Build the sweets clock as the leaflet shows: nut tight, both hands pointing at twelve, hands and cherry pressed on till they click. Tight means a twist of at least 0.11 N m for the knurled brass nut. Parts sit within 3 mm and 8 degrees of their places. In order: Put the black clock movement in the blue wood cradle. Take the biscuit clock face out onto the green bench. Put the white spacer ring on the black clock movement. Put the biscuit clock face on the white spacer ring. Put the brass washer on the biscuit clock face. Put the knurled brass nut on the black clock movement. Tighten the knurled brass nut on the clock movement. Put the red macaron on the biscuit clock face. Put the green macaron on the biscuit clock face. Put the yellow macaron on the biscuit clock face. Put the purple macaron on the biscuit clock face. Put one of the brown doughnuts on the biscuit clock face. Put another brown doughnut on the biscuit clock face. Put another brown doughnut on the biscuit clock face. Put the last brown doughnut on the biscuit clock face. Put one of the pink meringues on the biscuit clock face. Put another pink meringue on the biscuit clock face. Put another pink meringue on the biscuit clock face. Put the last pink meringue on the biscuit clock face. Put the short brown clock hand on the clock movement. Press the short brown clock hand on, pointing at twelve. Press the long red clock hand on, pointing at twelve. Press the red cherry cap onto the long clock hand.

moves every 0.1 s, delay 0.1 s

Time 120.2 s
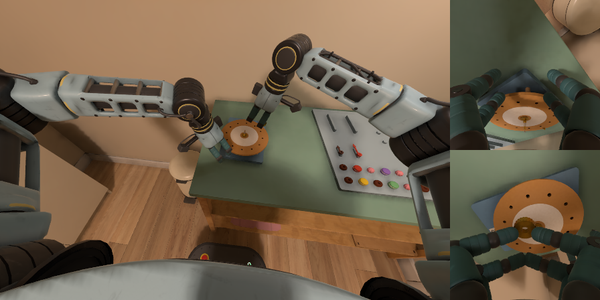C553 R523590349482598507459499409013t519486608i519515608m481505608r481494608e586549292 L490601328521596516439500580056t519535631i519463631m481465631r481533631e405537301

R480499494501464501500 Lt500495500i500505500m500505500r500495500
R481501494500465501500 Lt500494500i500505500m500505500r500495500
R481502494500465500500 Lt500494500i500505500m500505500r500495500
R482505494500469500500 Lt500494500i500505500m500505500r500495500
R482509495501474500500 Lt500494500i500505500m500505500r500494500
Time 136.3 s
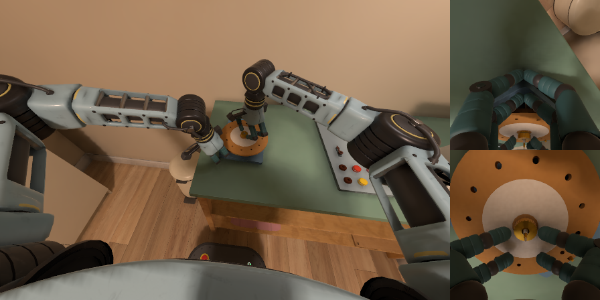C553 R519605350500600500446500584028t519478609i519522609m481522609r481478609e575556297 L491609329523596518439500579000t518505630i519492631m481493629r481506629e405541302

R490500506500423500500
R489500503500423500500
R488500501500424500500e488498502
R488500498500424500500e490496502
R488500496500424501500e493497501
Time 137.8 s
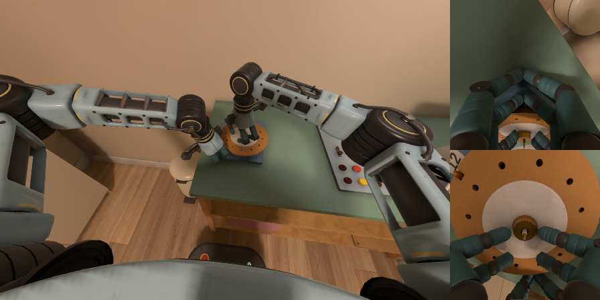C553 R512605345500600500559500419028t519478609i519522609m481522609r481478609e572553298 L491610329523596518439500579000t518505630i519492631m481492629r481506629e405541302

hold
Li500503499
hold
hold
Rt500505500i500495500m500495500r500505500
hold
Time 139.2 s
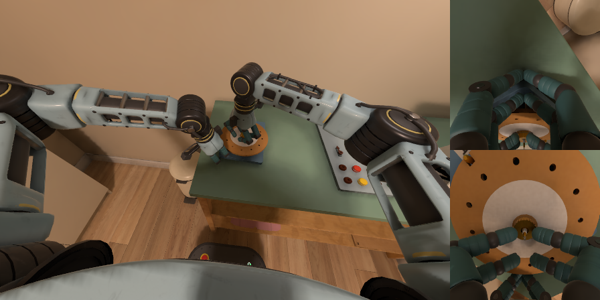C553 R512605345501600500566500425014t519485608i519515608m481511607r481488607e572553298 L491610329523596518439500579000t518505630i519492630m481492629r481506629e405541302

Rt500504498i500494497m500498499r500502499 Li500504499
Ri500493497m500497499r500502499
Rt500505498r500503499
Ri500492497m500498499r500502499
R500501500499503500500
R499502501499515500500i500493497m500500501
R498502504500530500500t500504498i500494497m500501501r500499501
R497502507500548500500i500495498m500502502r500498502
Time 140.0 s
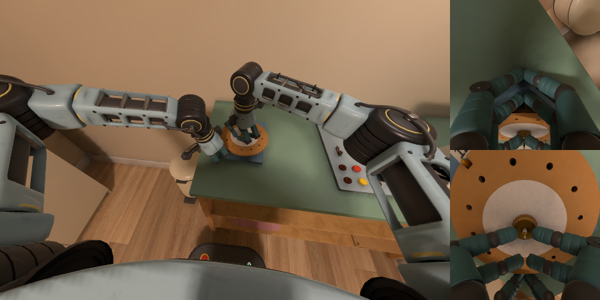C553 R511605345501600500555499417014t519485609i519515609m481509606r481491606e571553298 L491610329523596518439500579000t518505630i519492631m481492629r481506629e405541302

R498502509500563501500t500503499i500496498m500502501r500497502
R499502511500572501500m500502501e491500502
R501502512500576500500t500502499i500496499m500502501r500498501
R504502511500576500500
R507502510501577500500t500503499
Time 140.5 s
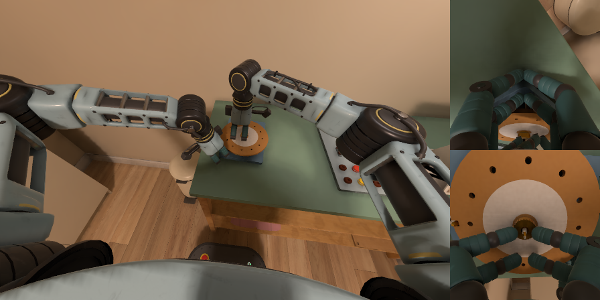C553 R511605349500600499463499407014t519485609i519515609m481512608r481488608e567553299 L491610329523596518439500579000t518505630i519492631m481492629r481506629e405541302

R509502509501577500500i500496498
R511502507501577500500m500499500r500501500e504501499
R512502505501577500500
R513502502500577500500
R513502499500577500500
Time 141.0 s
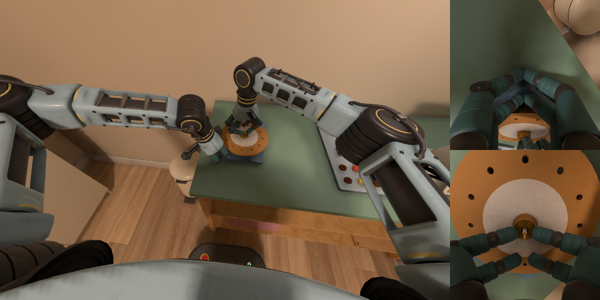C553 R515605352500600500401500489014t519485609i519515609m481511608r481488608e569554298 L491609329523596518439500579000t518505630i519492631m481492629r481506629e405541302

R513502496500577500500m500501500r500499500e513502497 Li500503498
R512502494501577500500
R510502492501577500500t500502499i500496499
R508502490500577500500 Li500503499
R506502488500577500500
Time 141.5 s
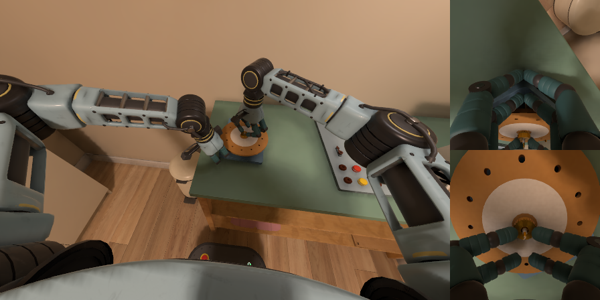C553 R519605350500600500445500583014t519485609i519515609m481512608r481488608e574555297 L491610329523596518439500579000t518505630i519492630m481493629r481506629e405541302

R503502487500577500500t500503499i500496498e510504497
R501502487500577500500m500499500r500501500e509503497
R498502487500577500500e506502498
R495502488500577500500i500495498
R493502489500577500500
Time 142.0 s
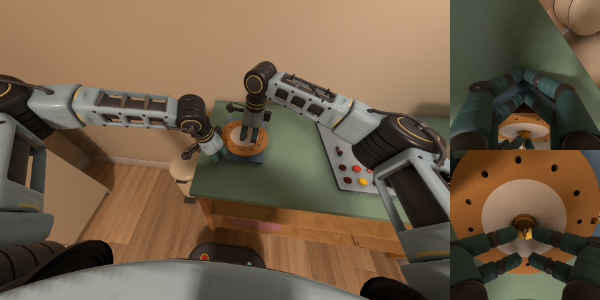C553 R519605346500600501548499588014t519485609i519515609m481511608r481488608e578557296 L491610329523596518439500579000t518505630i519492630m481493629r481506629e405541302

R491502491500577500500i500496498
R489502493499577500500m500501500r500499500
R489502496499574500500t500502499e490503503
R490502498499565500500
R492502499500552500500i500497499
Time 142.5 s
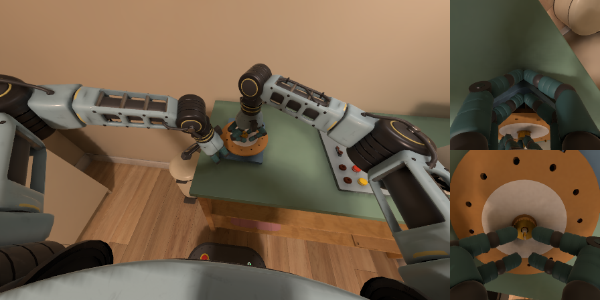C553 R516605343500600500600500502014t519485609i519515609m481512608r481488608e576559296 L491610329523596518439500579000t518505630i519492630m481493629r481506629e405541302

R495502500500533500500i500496498
Rt500503499m500499500r500501500 Li500504499
Ri500495498m500499499r500501499
hold
hold
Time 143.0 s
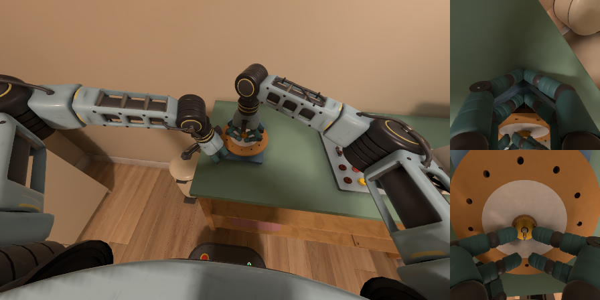C553 R514605343500600501597500474014t519485609i519515609m481511607r481488607e574559297 L491610329523596518439500579000t518505630i519492631m481493629r481506629e405541302

Ri500496498
Rt500501499i500498499
Rt500499500i500501500
Rt500497500i500503500m500503500r500497500
Rt500495500i500505500m500505500r500495500
Rt500492501i500508501m500509501r500491501
Ri500507501m500508502
Rt500498500i500503500r500495501
Ri500501500m500503501r500497501
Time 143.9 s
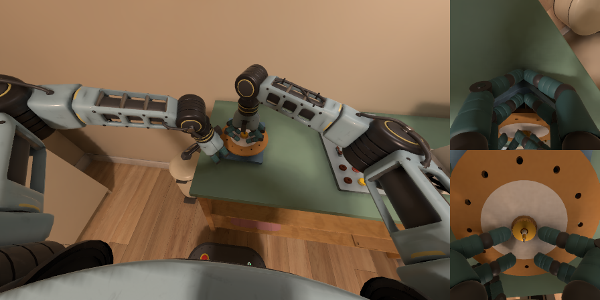C553 R514606343500600500597500474029t519477609i519522609m481520608r481480608e574559297 L491609329523596518439500579000t518505630i519492631m481493629r481506629e405541302

R500499499t500501500
Rm500501500
R501499499500492500500
R504499499500479500500
R507500499500461500500
R509500500500444500500 Li500503498
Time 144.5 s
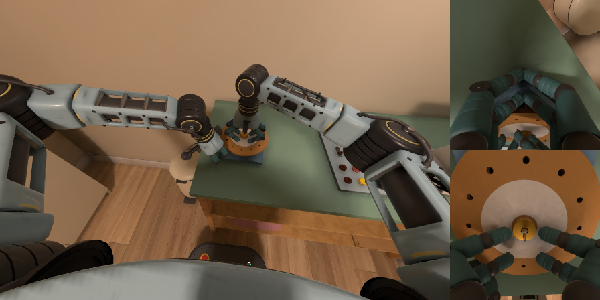C553 R515605343500600500600500493028t519478609i519522609m481522609r481478609e575559296 L491609329523596518439500579000t518505630i519492631m481493629r481506629e405541302

R511500502500432500500e508495498
R511500504500426500500e506493499
R510499506500425500500 Li500503499
R508500508500424500500
R506499510500424500500
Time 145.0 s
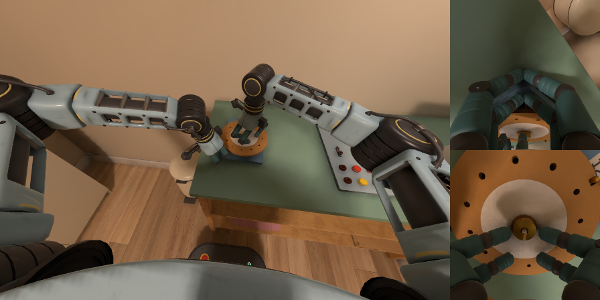C553 R519606344500600500567500574028t519478609i519522609m481522609r481478609e577558296 L491610329523596518439500579000t518505630i519492630m481493629r481506629e405541302

R504500511500424500500
R501500511500424500500e492496503
R499500511500424500500e491494503
R496500511500424500500e489494503
R493499510500423500500e487495503
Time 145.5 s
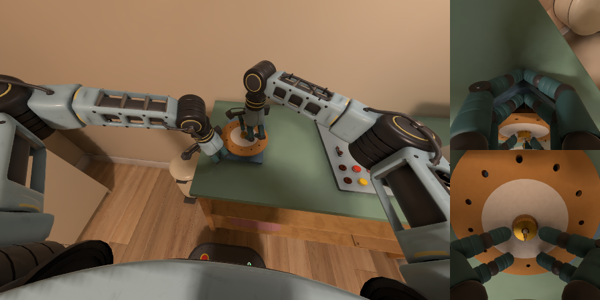C553 R520605350500600500456500590028t519478609i519522609m481522609r481478609e575556297 L491609329523596518439500579000t518505630i519492630m481493629r481506629e405541302

R491499508500423500500e486496503
R490499506501424500500e487497503
R489500504501424500500e487497503
R488500501500424500500
R488500498500424500500 Li500504499
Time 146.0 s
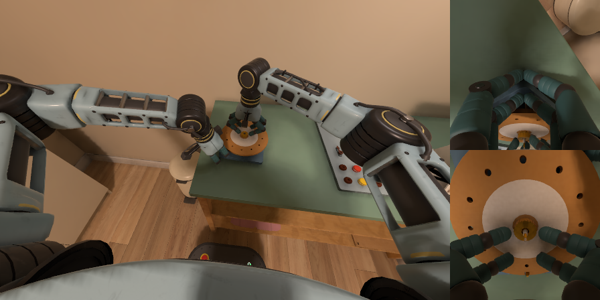C553 R516605352500600500401500513028t519478609i519522609m481522609r481478609e570554298 L491609329523596518439500579000t518505630i519492630m481493629r481506629e405541302

R489500496500424500500
R490500493500424500500
R491499491500424500500e498498500
R493499489500423500500e502497499
R495499488500424500500e504497499
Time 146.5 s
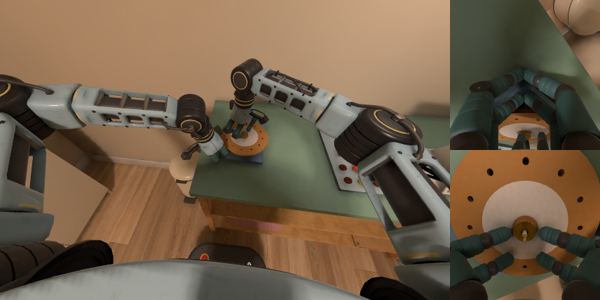C553 R512605350500600499442500418028t519478609i519522609m481522609r481478609e568554298 L491609329523596518439500579000t518505630i519492631m481493629r481506629e405541302

R498500488500424500500e507499498
R501500488500424500500e509499498
R503500489500431500500
R504500490500441500500
R503500493499459500500
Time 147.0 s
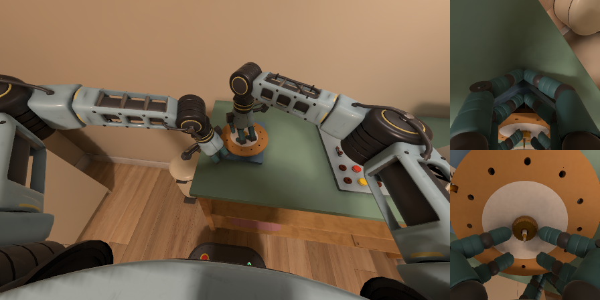C553 R511605345500600500549500413028t519478609i519522609m481522609r481478609e571554298 L491610329523596518439500579000t518505630i519492631m481493629r481506629e405541302

R502500496499477500500
hold
R501499499500497500500
hold
hold
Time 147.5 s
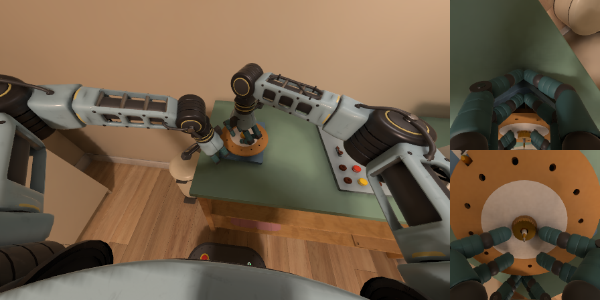C553 R512605344501600500566500425028t519478609i519522609m481522609r481478609e572554298 L491610329523596518439500579000t518505630i519492631m481493629r481506629e405541302

R500500500t500505500i500495500m500495500r500505500
Li500503498
Rt500505500i500495500
Rt500505500i500495500m500496500r500504500
Rt500501500i500499500m500499500r500501500 Li500503499
Rt500502498i500497498m500497498r500503498
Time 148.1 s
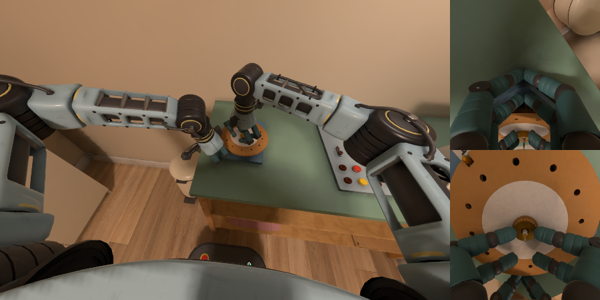C553 R512605345501600500566500425017t519484610i519517609m481516609r481484609e572554298 L491610329523596518439500579000t518505630i519492630m481493629r481506629e405541302

R500500499
Rt500503498i500496498m500496498r500504498
hold
Ri500497499r500502500
Rt500503500i500496499m500498500r500502500
Rt500503499i500496498m500498499r500502499
Rt500504499i500495498m500497499r500503499
Rt500504498i500493497m500497499r500503499
R500501500500503500500t500505498
R499502502500515500500t500504498i500494497m500499500r500501500 Li500504499
R497502504500530500500t500503499i500495498m500501501r500499501
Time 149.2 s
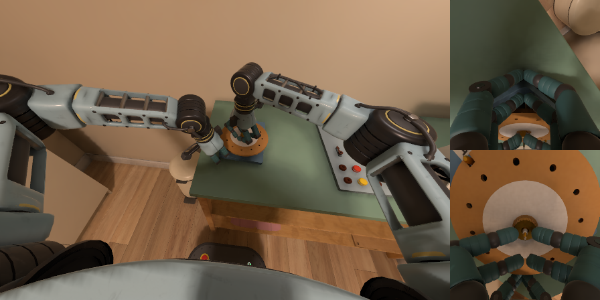C553 R512605345501600500565500424013t519486608i519515608m481509606r481491606e571554298 L491610329523596518439500579000t518505630i519492630m481493629r481506629e405541302

R497502506500548501500i500496498m500502501r500498501e491500503
R497502509500563501500t500502500i500497499m500503502r500497502e491500502
R499502511500572501500i500498499m500503502r500497502e491500502
R501502512500575500500e490501502
R503502511500576500500t500501500i500498500m500502501r500498501e493502501
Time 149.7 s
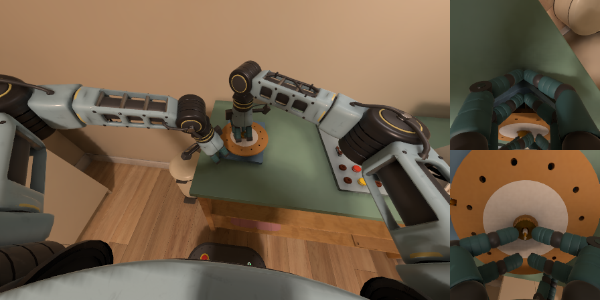C553 R511605348500600500494500400013t519486608i519515608m481511608r481489607e568553298 L491610329523596518439500579000t518505630i519492631m481493629r481506629e405541302

R506502510500577500500e497502500
R508502508500577500500
R510502507500577500500
R511502505501577500500i500498499
R512502502501577500500m500499500r500501500e509504498
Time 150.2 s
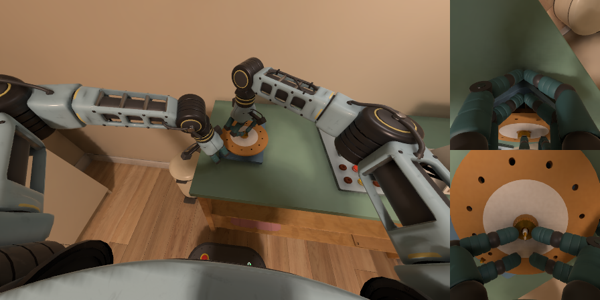C553 R513605352500600499414500448013t519486609i519515609m481513608r481487608e567554299 L491609329523596518439500579000t518505630i519492631m481493629r481506629e405541302

R512502500501577500500e510503498
R512502497500577500500t500502499i500497499e512502497
R511502494500577500500e514503496
R510502492500577500500i500498499e513502497
R508502490500577500500
